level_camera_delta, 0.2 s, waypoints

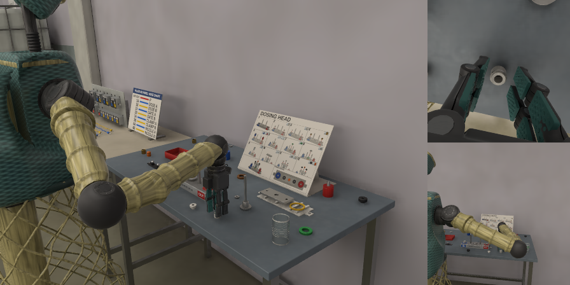R -12 632 1220, -1 100 0, 60 0 -80, 38. Base. Camera 668, -1 30 95, 100 4 0

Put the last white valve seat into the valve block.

R500506501500500500500 B500500500
